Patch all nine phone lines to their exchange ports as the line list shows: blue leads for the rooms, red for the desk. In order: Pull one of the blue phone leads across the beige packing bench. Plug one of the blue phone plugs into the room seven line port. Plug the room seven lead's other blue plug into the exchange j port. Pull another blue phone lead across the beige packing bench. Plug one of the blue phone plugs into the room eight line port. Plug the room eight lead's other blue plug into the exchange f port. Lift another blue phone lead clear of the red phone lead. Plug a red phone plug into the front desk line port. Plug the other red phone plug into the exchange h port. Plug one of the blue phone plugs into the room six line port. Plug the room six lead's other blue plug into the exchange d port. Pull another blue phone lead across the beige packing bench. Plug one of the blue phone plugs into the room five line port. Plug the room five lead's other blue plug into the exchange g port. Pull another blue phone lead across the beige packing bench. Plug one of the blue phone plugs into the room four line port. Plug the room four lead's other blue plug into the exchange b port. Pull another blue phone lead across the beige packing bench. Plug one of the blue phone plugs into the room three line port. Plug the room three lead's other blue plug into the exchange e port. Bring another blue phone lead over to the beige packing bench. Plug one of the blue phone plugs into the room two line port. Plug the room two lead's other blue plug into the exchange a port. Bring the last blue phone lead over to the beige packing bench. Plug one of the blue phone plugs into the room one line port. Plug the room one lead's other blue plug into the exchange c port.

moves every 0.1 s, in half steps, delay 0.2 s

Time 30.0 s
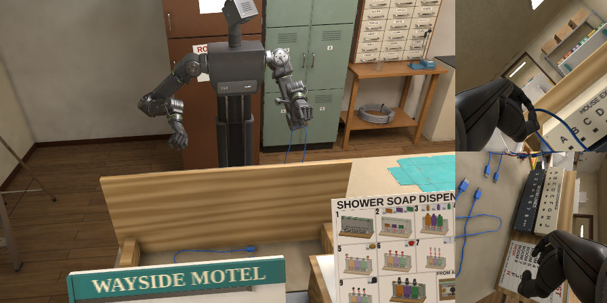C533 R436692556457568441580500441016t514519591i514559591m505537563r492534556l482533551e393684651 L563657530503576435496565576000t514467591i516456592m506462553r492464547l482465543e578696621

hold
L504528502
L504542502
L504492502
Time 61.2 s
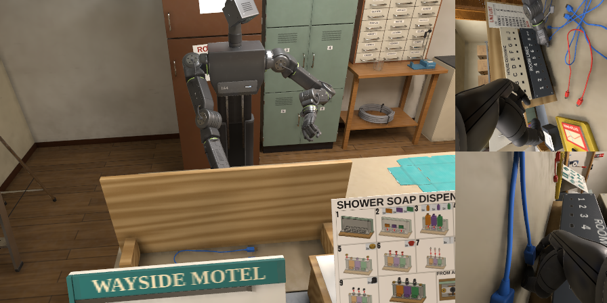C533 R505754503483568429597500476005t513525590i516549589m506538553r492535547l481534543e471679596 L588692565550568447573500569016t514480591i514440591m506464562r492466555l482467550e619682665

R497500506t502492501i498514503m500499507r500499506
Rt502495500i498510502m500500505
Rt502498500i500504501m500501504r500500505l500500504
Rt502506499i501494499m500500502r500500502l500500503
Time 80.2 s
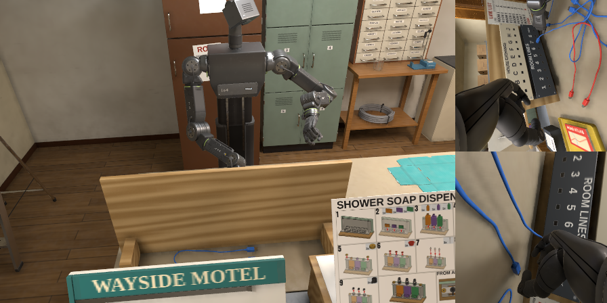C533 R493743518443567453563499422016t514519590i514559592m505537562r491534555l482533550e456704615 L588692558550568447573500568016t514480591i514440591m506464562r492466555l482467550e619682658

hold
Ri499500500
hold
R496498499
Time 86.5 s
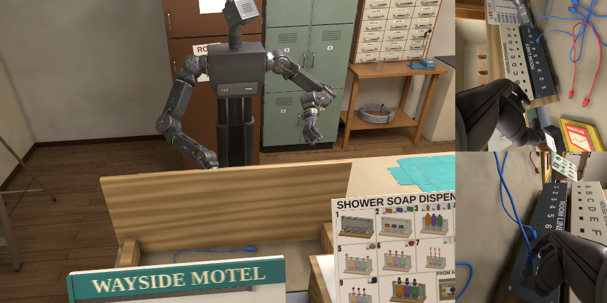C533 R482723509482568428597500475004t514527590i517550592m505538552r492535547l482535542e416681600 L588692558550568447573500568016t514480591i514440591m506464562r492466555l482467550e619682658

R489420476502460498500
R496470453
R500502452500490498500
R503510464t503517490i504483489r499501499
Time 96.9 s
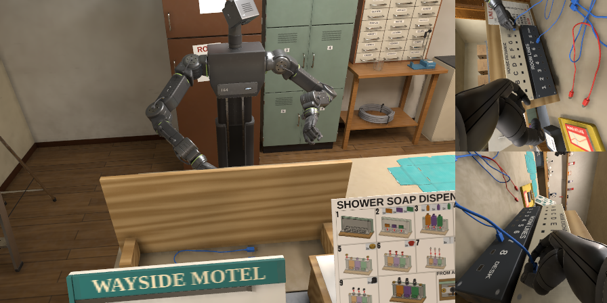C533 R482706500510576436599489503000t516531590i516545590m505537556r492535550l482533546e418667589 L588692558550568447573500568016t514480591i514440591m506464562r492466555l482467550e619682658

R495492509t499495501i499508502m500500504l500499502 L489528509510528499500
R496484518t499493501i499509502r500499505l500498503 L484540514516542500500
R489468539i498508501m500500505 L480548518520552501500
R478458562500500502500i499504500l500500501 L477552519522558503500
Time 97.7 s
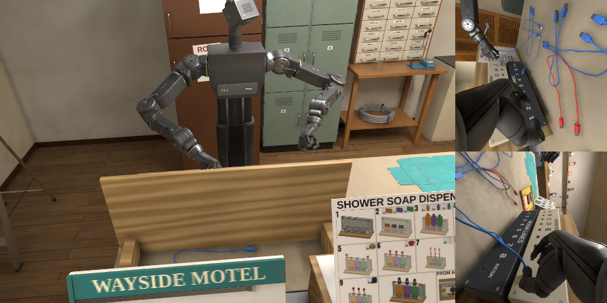C533 R474699513507574433600492501010t515524591i514556592m505537562r492533555l482533549e402663598 L582707562522579443596492525016t514480591i514440591m506464562r492466555l482467550e629665657

R393508615493504507500i500502500 L476556515522560503500
R393508613493504507500 L476556515524560503500
R397506612493504507500 L476558515524562503500
R404506603493504507500 L476560515522562501500
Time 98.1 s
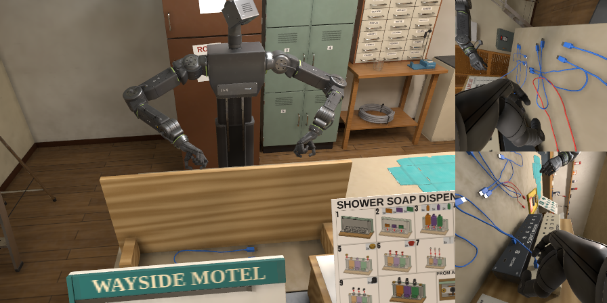C533 R456700532502571430600496499016t514519591i514559592m505537562r492533555l482532550e385655618 L577717564502586450599492489016t514480591i514440591m506464562r492466555l482467550e626670650

R423504583495502507500 L476570513522560501500e462540433
R446504558497502506500 L476580513522558501500e463528427
R470502530 L481590510518546500500e468518431
L487590508512534500500e473512444
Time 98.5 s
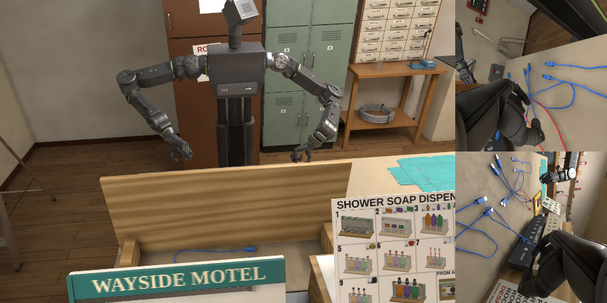C533 R441701547498568427600500497016t514519591i514559592m505537562r492533555l482532550e378643634 L572729567484592464588497453016t514480591i514440591m506464562r492466555l482467550e620677639

R497500506500500500500 L493572507506520499500e480506463
L499548506e489502478
L499524504
hold
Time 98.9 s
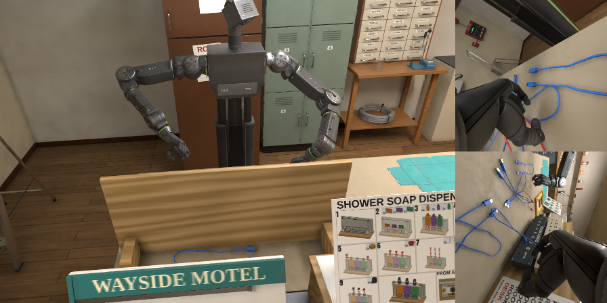C533 R440701548497568427600500497016t514519591i514559592m505537562r492533555l482532550e377641635 L570743568479594473579500439016t514480591i514440591m506464562r492466555l482467550e616679631

hold
hold
hold
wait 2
R502498502
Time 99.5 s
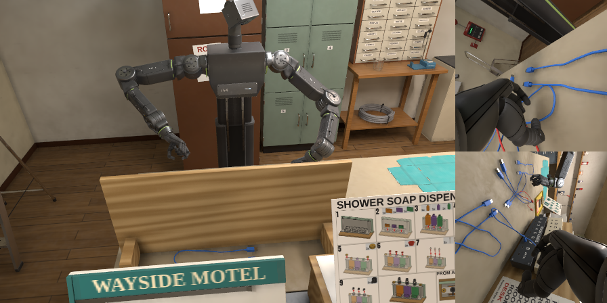C533 R440701548497568427600500497016t514519591i514559592m505537562r492533555l482532550e377641635 L570744568480594473580500439016t514480591i514440591m506464562r492466555l482467550e616679631

hold
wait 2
L502506502t500495499i500505500
L502516502e499500494
L501530504t500495500e495500489
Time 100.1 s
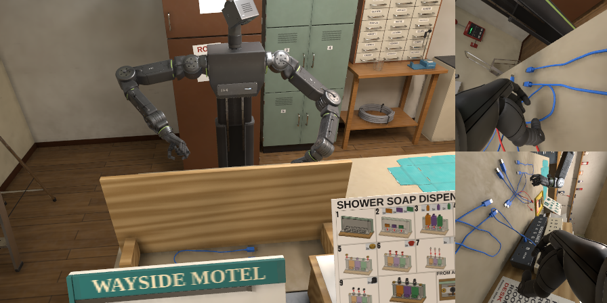C533 R440701548497568427600500497016t514519591i514559592m505537562r492533555l482532550e377641635 L570744568480594473580500439015t514480591i514441591m506464562r492466555l482467550e616679631

L501538504i500504500e491504489
L501540504
L499536504t500499500i500502500
L500528502500498500500t500500499i500502499
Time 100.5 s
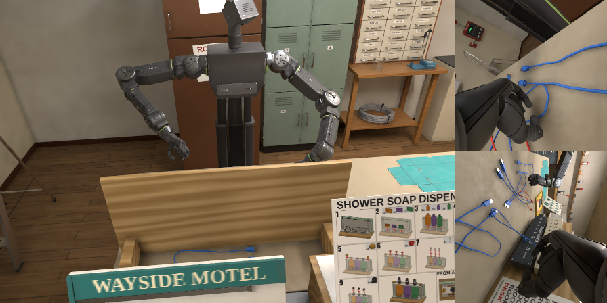C533 R440701548497568427600500497016t514519591i514559592m505537562r492533555l482532550e377641635 L571750569479594473580500439007t514475591i515447592m506464562r492466555l482467550e615679629

L500518502t501496497i501506497m500499498r500500498l500500498
Lt500501500i500501500m500499501r500501500l500500501
L500502502500500500500t500500501i500498501l500500501
Ll500500501
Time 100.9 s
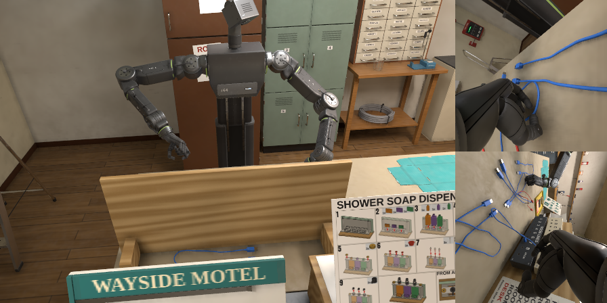C533 R440701548497568427600500497016t514519591i514559592m505537562r492533555l482532550e377641635 L571754569479594473580500440003t515473589i515451590m506463561r492466554l482467549e613681629

hold
Li499498501
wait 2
Lt500497500i500501501
L502502502t500495500i500504501
hold
Li500505500
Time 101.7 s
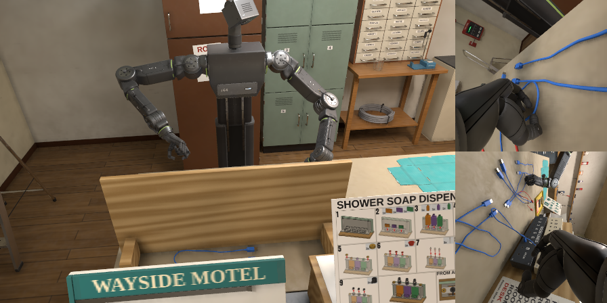C533 R440701548497568427600500497016t514519591i514559592m505537562r492533555l482532550e377641635 L571754569479594473580500440004t514472590i515448591m506463563r492467555l482467550e613681629

L502502500t500498500i501505500
Lt500498500i501505500
Lt500497500i500504500
Lt500497500i500504500
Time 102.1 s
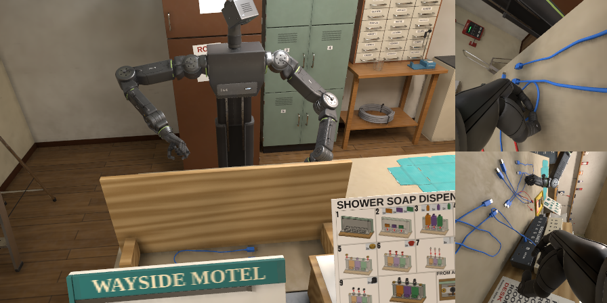C533 R440701548497568427600500497016t514519591i514559592m505537562r492533555l482532550e377641635 L571754569479594473580500440000t515468590i516453591m506463563r492467555l482467550e613681629

Lt500497500i500504500
Lt500496500
Lt501500500i500502500
Lt502492495i502508495m500500498r500499499l500500499
Lt503484489i504515489m500500497r500500498l501500498
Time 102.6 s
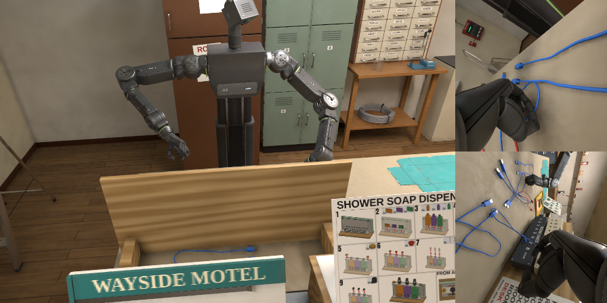C533 R440701549497568427600500497016t514519591i514559592m505537562r492533555l482532550e377641635 L571754569479594473580500440000t514467591i516456592m506463562r492467555l482467550e613681629

Lt504478483i505519483r500500497
L500500502t504478484i505519484m500500497l501500498
Lr500500498l500500498
Lm500500497r500500498l500500498
Lr500500498l500500498
Lm500500497r500500498
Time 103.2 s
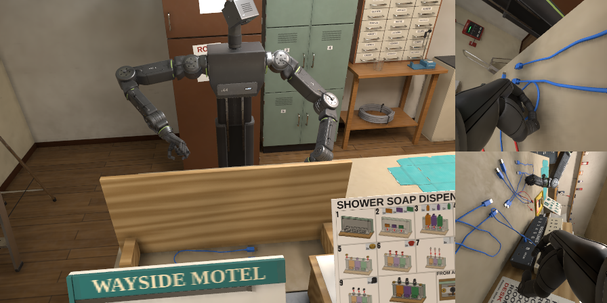C533 R440701548497568427600500497016t514519591i514559592m505537562r492533555l482532550e377641635 L571754569480594473580500440000t514467591i516457591m506463558r492467551l482467547e613681629

Lr500500498l500499498
L500498502m500500498r500499498
L500492502m500500498l500499498
L500480500m500500498
L498458500500498502500t503482487i504517487m500500498r499499499
L496436498502494502500t503486491i503513491m500499498r499499498l500499499
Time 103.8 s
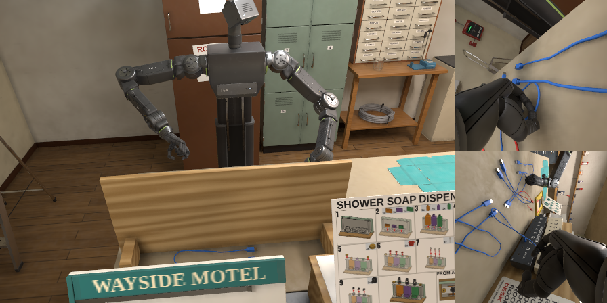C533 R440701548497568427600500497016t514519591i514559592m505537562r492533555l482532550e377641635 L571753569480594473580500440000t514466591i516457592m506463554r492466548l482466544e614681629

L489412493503482506500t502489493i502510493
L478396485507470511500t503486491i503512491r500499499
L468386480508458515500t503484489i503514489
L463382475510452519500t503482488i504516488r500499500
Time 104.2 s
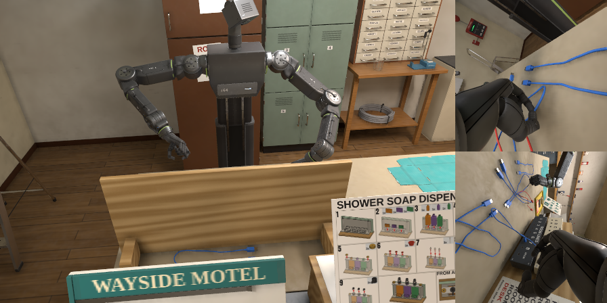C533 R440701548497568427600500497016t514519591i514559592m505537562r492533555l482532550e377641635 L569742568480594473584502445000t514467591i516456592m506462552r491465547l482465543e618676631

L461380473511448522500t503480486i504518486e525464509
L459378473511446522500t504479484i505519484
L459378473511446522500t504478483i505520483
L459378473511446522500t505478482i505520482
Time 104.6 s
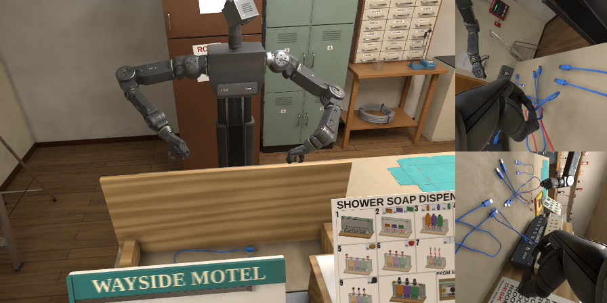C533 R440701548497568427600500497016t514519591i514559592m505537562r492533555l482532550e377641635 L563722563478593472595514471000t514466591i516457592m506462552r492464547l482465543e623670633

L459380473511446522500
L459380473509448521500
L459382473509448521500
L461384473509448521500
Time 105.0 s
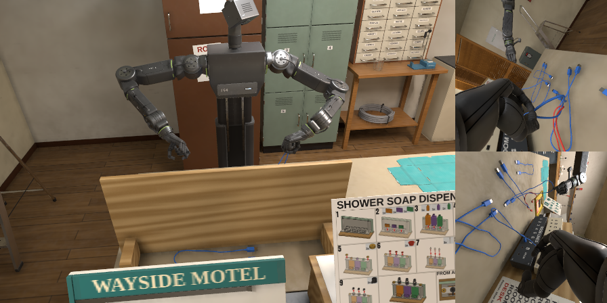C533 R440701548497568427600500497016t514519591i514559592m505537562r492533555l482532550e377641635 L556701558477593471597526505000t514466591i516457592m506462552r492464547l482465543e625664633

L459386475509448521500t505477482
L459386475509448521500
L459388475509446521500
L461390475512446520500
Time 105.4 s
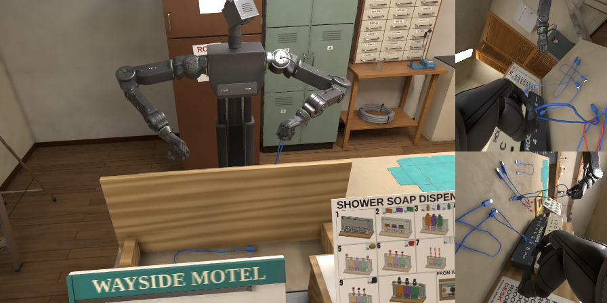C533 R440701548497568427600500497016t514519591i514559592m505537562r492533555l482532550e377641635 L549681553476592469587535535000t514466592i516457592m506462552r492464547l482465543e626660630

L463394475510448519500
L465400477510452519500i505520482
L472420482506462515500
L481444490505474511500
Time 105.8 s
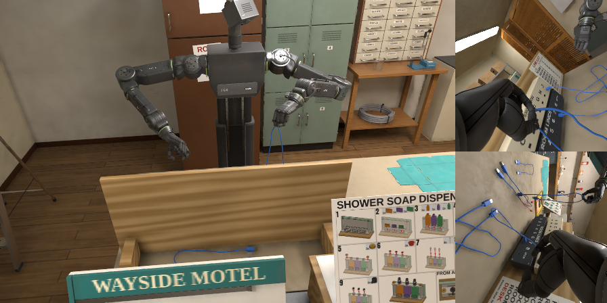C533 R440701548497568427600500497016t514519591i514559592m505537562r492533555l482532550e377641635 L542662548475591467567540562000t514466592i516457592m506462552r492464547l482465543e622658620

L490470497501486506500t505479484i505519484
Lt504483488i504515488r500499499
Lt503488492i503511492l500500499
hold
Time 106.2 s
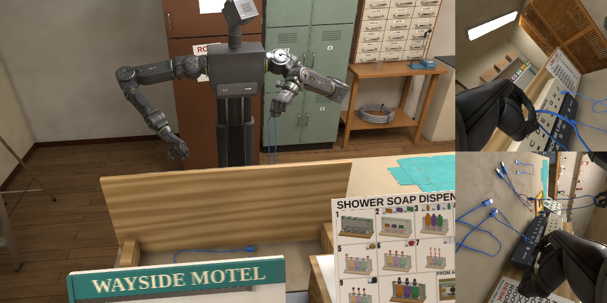C533 R440701548497568427600500497016t514519591i514559592m505537562r492533555l482532550e377641635 L539653545475591466554542572000t513466592i516457592m506462552r492464547l482465543e619657614

hold
hold
Lr500500501l500500501
hold
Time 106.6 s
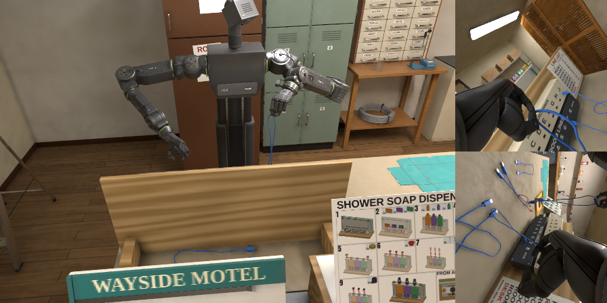C533 R440701548497568427600500497016t514519591i514559592m505537562r492533555l482532550e377641635 L539653546475590465554543572000t514466592i516457592m506462552r492463546l481465542e619657614

hold
hold
hold
hold
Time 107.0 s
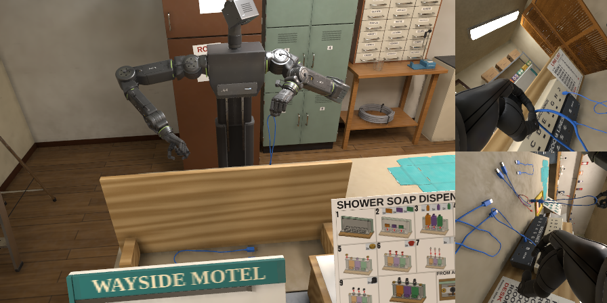C533 R440701548497568427600500497016t514519591i514559592m505537562r492533555l482532550e377641635 L539653546475590465554543572000t514466592i516457592m506462552r492463547l481465543e619657614

hold
hold
hold
hold
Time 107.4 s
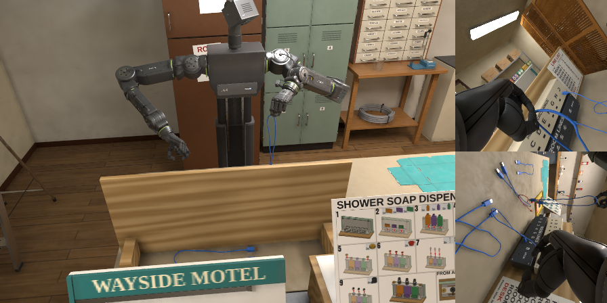C533 R440701548497568427600500497016t514519591i514559592m505537562r492533555l482532550e377641635 L539653546475590466554543572000t514466592i516457592m506462552r492463547l481465543e619657614

hold
hold
hold
hold
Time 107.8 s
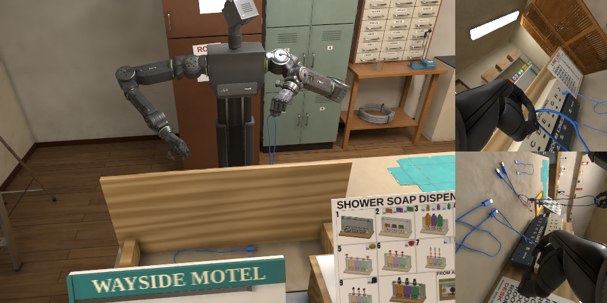C533 R440701548497568427600500497016t514519591i514559592m505537562r492533555l482532550e377641635 L539653546475590466554543572000t514466592i516457592m506462552r492463547l481465543e619657614

hold
hold
hold
hold
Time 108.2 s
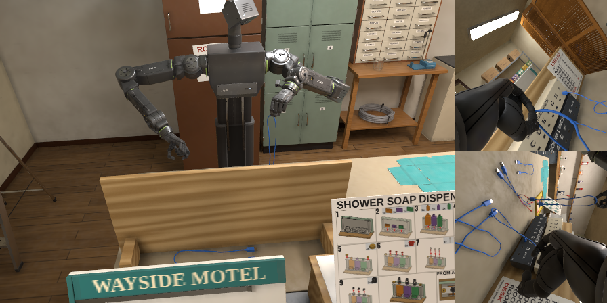C533 R440701548497568427600500497016t514519591i514559592m505537562r492533555l482532550e377641635 L539653546475590466554543572000t514466592i516457592m506462552r492463547l481465543e619657614

hold
hold
hold
hold
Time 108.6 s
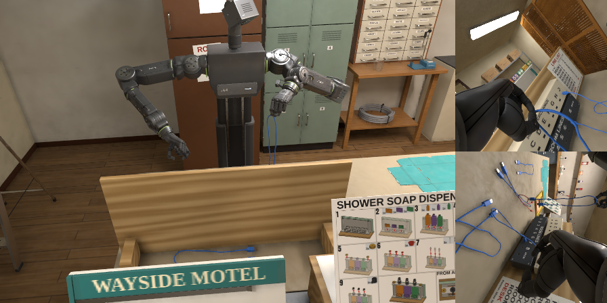C533 R440701548497568427600500497016t514519591i514559592m505537562r492533555l482532550e377641635 L539653546475590466554543572000t514466592i516457592m506462552r492463547l481465543e619657614

hold
hold
hold
hold
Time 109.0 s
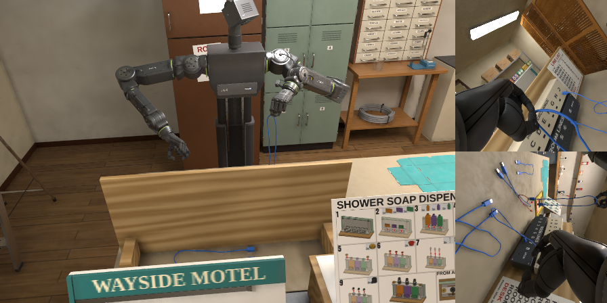C533 R440701548497568427600500497016t514519591i514559592m505537562r492533555l482532550e377641635 L539653546475590466554543572000t514466592i516457592m506462552r492463547l481465543e619657614

hold
L494500501
L488500498
L476502495498502504500
L467504490495502505500
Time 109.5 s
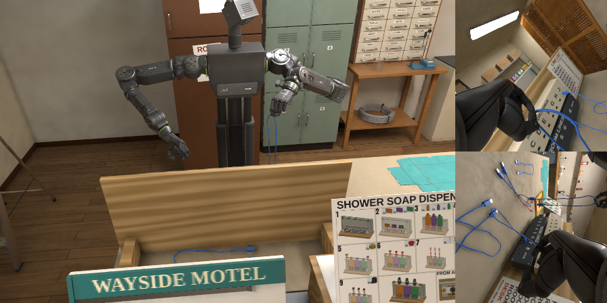C533 R440701548497568427600500497016t514519591i514559592m505537562r492533555l482532550e377641635 L538653545475590466554543572000t514466592i516457592m506462552r492463547l481465543e618658614

L455506486493504507500
L446508483491504507500
L438508480489504507500
L434510480489504509500
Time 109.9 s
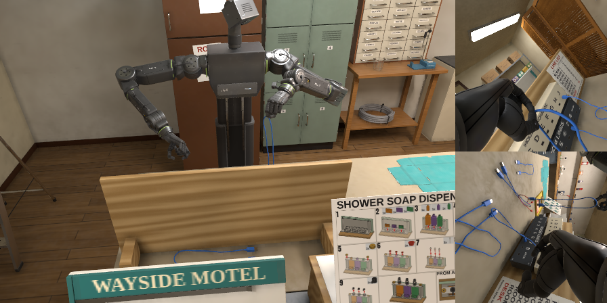C533 R440701548497568427600500497016t514519591i514559592m505537562r492533555l482532550e377641635 L532654543471589464554546570000t514466592i516457592m506462552r492463547l481465543e613661610

L432508479489506509500t503486491i503512491
L432510479489506509500t503484490i503514490
L434508480489506509500t504482488i504516488e451524472
L436510480489504509500t504480486i504517486e453522476
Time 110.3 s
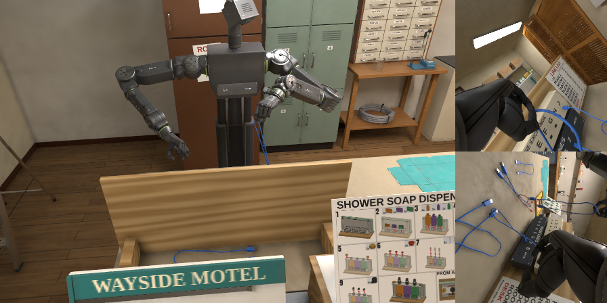C533 R440701548497568427600500497016t514519591i514559592m505537562r492533555l482532550e377641635 L520656539466585459554553566000t514466592i516457592m506462552r492463547l481465543e605666604

L446508483491504509500t505479484i505519484
L455508488493504507500t505477482i505520482
L470514494t505479483i505519483
L485524504t504483488i504515488r500500499l500500499
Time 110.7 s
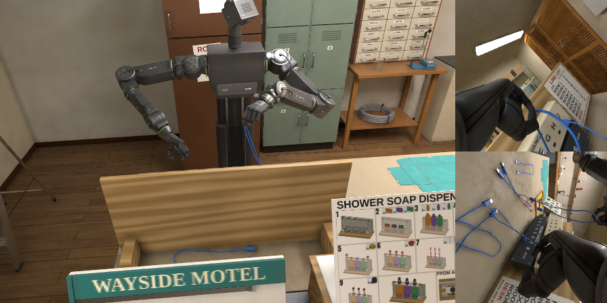C533 R439701548497568427600500497016t514519591i514559592m505537562r492533555l482532550e377641635 L509657535461581456553559561000t513466592i516457592m506462552r492463547l481465543e598669600

L504544515500500498500t503487492i503511492
L517562524502500496500t503488492
L528574532505500495500l501500500
L532582534507500495500
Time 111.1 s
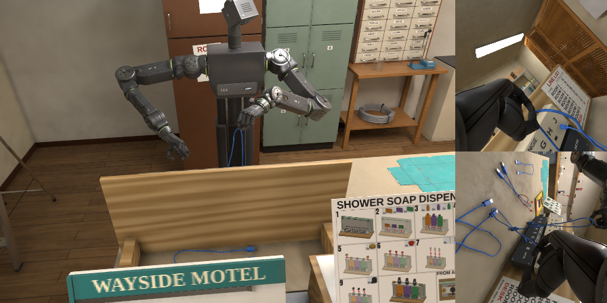C533 R439701548497568427600500497016t514519591i514559592m505537562r492533555l482532550e377641635 L507663535460580455553560560000t513466592i516457592m506462552r492463546l481465542e597673602

L532584536509500493500
L532586536509500493500
L533586538509500491500
L537588541509500491500
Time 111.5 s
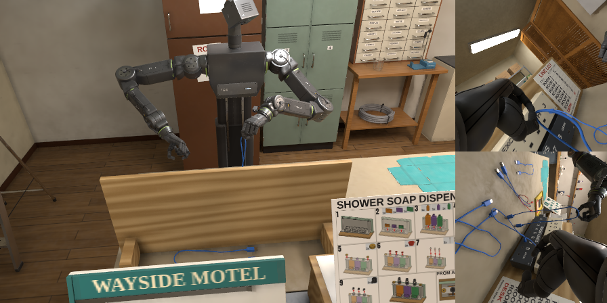C533 R440701548497568427600500497016t514519591i514559592m505537562r492533555l482532550e377641635 L512677541463583459555555563000t514466592i516457592m506462552r492463546l482465542e602678611

L542588548511500489500
L548590552514500488500
L553590559516500486500
L556590564518500486500
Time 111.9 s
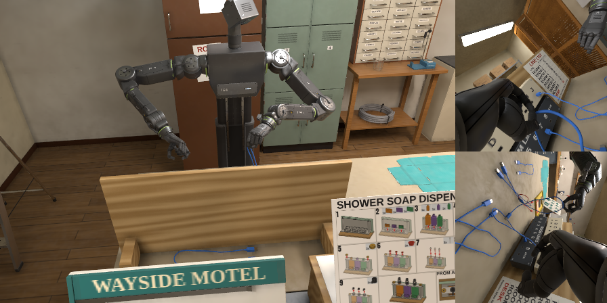C533 R440701548498568427600500497016t514519591i514559592m505537562r492533555l482532550e377641635 L518693548468588464558548566000t514466592i516457592m506462552r492463546l482465542e608681621

L558588566518500486500
L558586568518502484500t503485490i503513490r500500501l500500501
L558586566518500484500t503486491i503512491
L558586566518500484500t503485490i503513490
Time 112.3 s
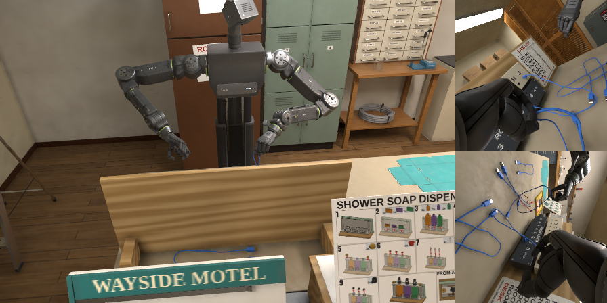C533 R440701548497568427600500497016t514519591i514559592m505537562r492533555l482532550e377641635 L528709559475593473561537570000t514466592i516457592m506462552r492463546l482465542e616679631

L560586568516500484500t503486491i503512491r500500499
L560582568516500484500t503487492i503511492
L560578568516500486500
L560574568516500486500
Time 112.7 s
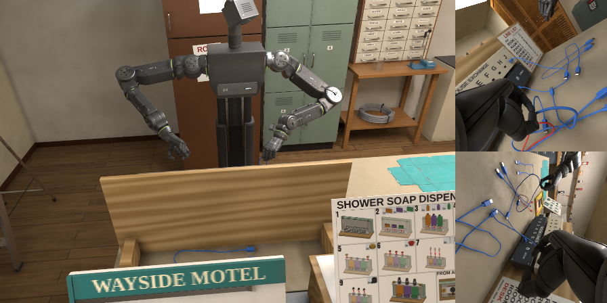C533 R440701548497568427600500497016t514519591i514559592m505537562r492533555l482532550e377641635 L538724571484597482564524573000t514466592i516457592m506462552r492463547l482465543e621676640

L560570568516500486500
L560568568516500486500r499500500
L558566566514500488500
L556564564514500488500
